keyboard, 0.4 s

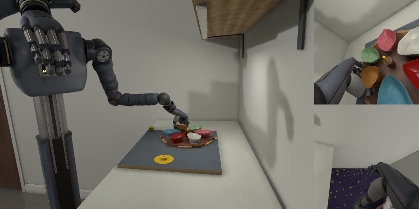R -224 -7 456, 0 100 -1, 63 0 -77, 96, tips 15 -12 123, 21 106 124, 4 106 125, -13 107 122, -28 104 102. L 124 379 1170, -3 99 10, -96 0 -29, 31, tips 15 -15 124, 16 -77 125, 6 -45 63, -10 -43 56, -22 -42 51. Base. Camera 1250, -1 19 98, 100 6 0

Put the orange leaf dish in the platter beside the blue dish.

L> z6 thumb -1 17 1 index -1 -16 1
